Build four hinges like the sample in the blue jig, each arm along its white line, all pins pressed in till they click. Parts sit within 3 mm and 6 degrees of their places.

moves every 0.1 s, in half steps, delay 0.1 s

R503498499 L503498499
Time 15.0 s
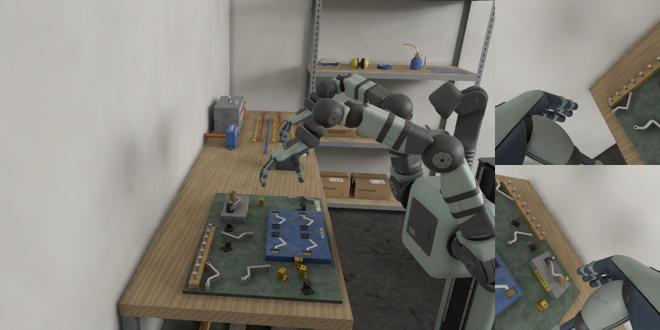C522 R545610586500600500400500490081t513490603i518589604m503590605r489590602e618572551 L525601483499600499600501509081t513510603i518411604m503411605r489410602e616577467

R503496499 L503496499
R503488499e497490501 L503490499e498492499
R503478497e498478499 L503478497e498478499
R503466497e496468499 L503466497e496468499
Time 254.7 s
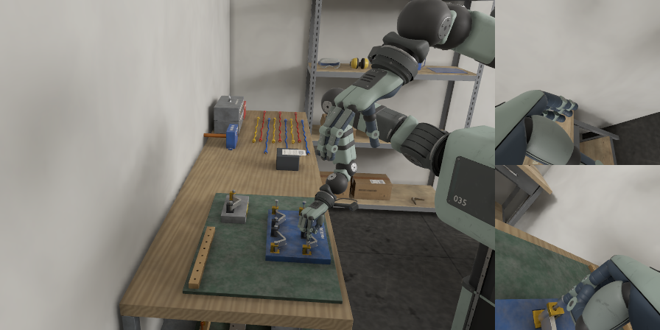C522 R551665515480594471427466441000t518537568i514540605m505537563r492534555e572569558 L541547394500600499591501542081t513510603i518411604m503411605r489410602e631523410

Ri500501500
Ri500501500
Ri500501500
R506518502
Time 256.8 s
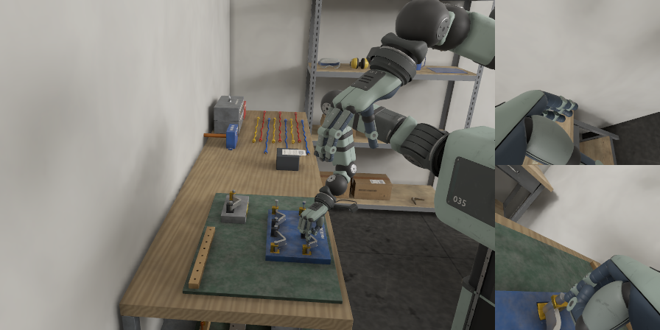C522 R551666518481594473424468443000t518537568i514542605m505537563r492534555e572567558 L539548394500600499591500542081t513510603i518411604m503411605r489410602e631523410

R516482581502528501500i500498500e538484529
R516492594501532498500i500497500e538492529
R512496597501532498500e531498525
R508496597502534501500i500499500e523504519
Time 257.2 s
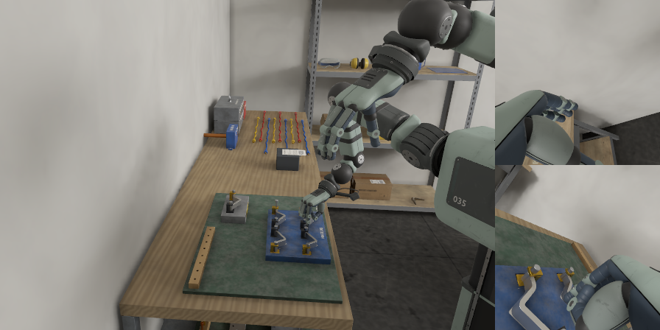C522 R553662537477595478414469459000t518537568i514540605m505537563r492534555e580565563 L541547394500600499591501542081t513510603i518411604m503411605r489410602e631523410

R509496595502534501500
R512494597502532501500e520508516
R513494595501532503500e526508521
R512494592499532504500
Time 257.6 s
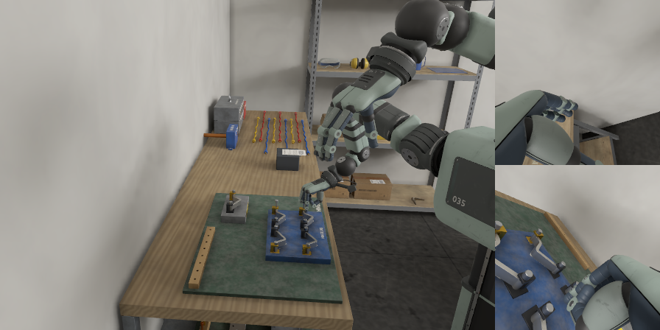C522 R554661556472595484407469479000t518537568i514540605m505537563r492534555e583566566 L540547394500600499591500542081t513510603i518411604m503411605r489410602e631523410

R513496584499530502500
R509500561499522502500
R503500537501514503500
R502500516
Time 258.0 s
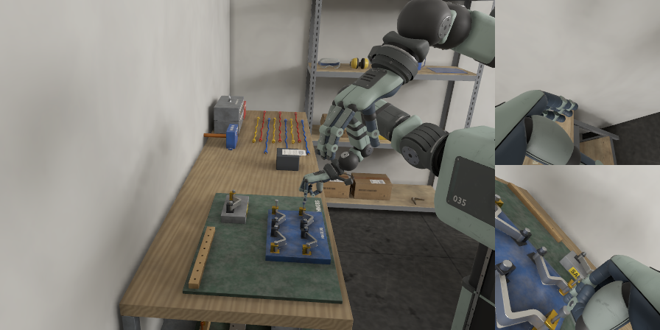C522 R556660575467594490406467500000t518537568i514540605m505537563r492534555e586569569 L540547394500600499591501542081t513510603i518411604m503411605r489410602e631523410

hold
R504498500500500500500
hold
hold
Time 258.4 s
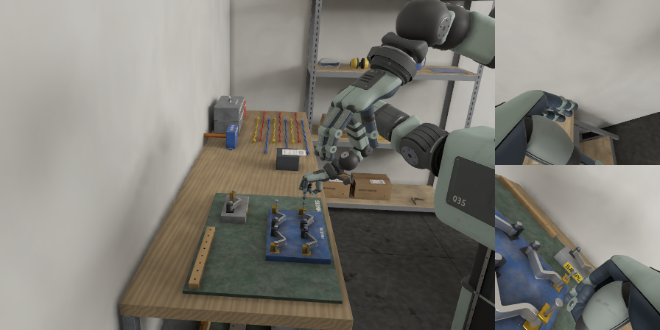C522 R556660577467594491406467502000t518537568i514540605m505537563r492534555e586569569 L540547394500600499591500542081t513510603i518411604m503411605r489410602e631523410

R501506496
R500512494
R502510494
R503508497502500501500
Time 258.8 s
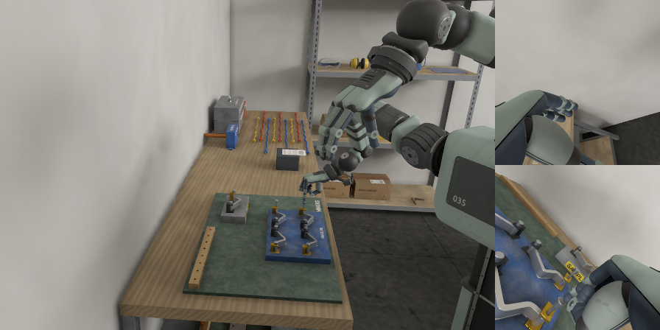C522 R556662576467594491406467502000t518537568i514540605m505537563r492534555e586571570 L540547394500600499591500542081t513510603i518411604m503411605r489410602e631523410

R504510500
R508512501
R508516501
R506520500
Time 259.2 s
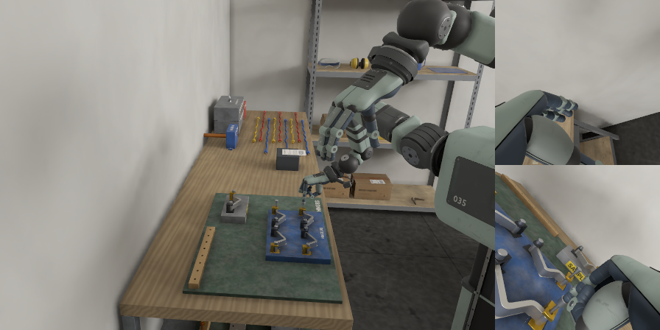C522 R556663576466594491406466501000t518537568i514543605m505537563r492534555e587572571 L540547394500600499591501542081t513510603i518411604m503411605r489410602e631523410

R503520499i501497499
R503518499i501496499
hold
Ri500496499
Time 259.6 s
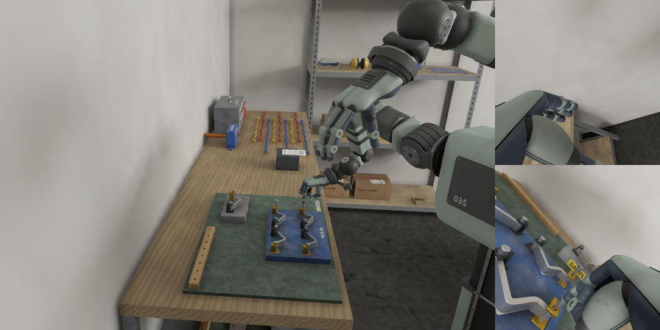C522 R556665576465593492406465501000t518537568i514542605m505537563r492534555e587574571 L540547394500600499591501542081t513510603i518411604m503411605r489410602e631523410

Ri500495498
hold
R504518500500500496500i501495498
R506522500i501496499
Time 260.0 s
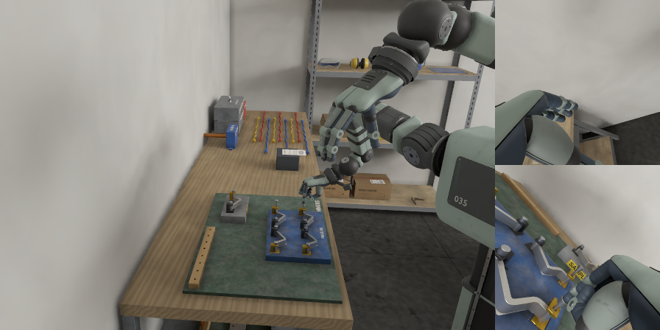C522 R556665576465593492406465501000t518537568i514542605m505537563r492534555e587574571 L540547394500600499591500542081t513510603i518411604m503411605r489410602e630523410

R507526498
R507532498
R506536500i501494498
R504540500i501495498
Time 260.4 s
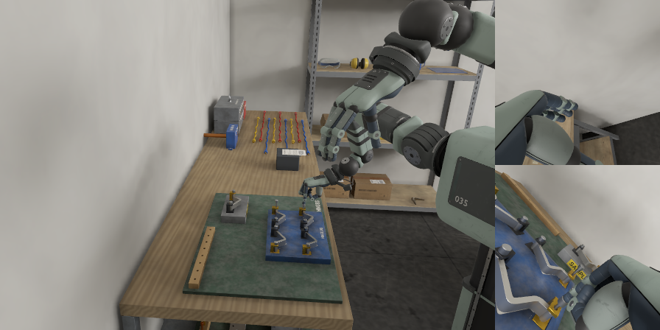C522 R556665576465593492406465501000t518537568i514542605m505537563r492534555e588575571 L541547393500600499591501542081t513510603i518411604m503411605r489410602e630523410

R503528499i501494498
hold
Ri500495498
Ri500496499
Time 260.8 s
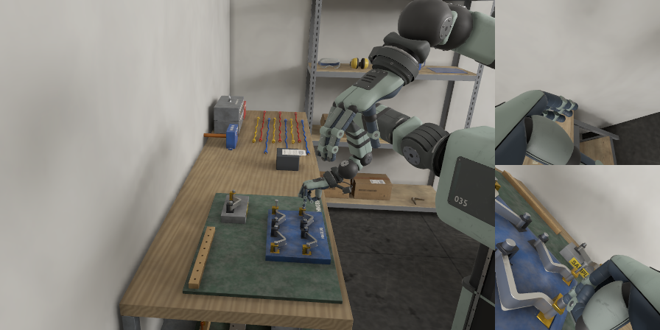C522 R556668576465593492406465501000t518537568i515540604m505537563r492534555e588576572 L541547393500600499591501542081t513510603i518411604m503411605r489410602e630523410

Ri500496499
hold
Ri500497499
R506524500i500496499
R506514500
R504500501
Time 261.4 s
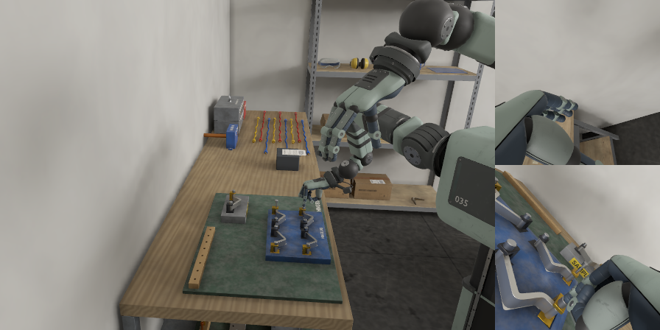C522 R556668576465593491406465501000t518537568i514541605m505537563r492534555e588576572 L541547393500600499591501542081t513510603i518411604m503411605r489410602e630523410

R489480502
R471464502i501495498
R448464502i500501500e491456484
R430474503i499503501e487466482
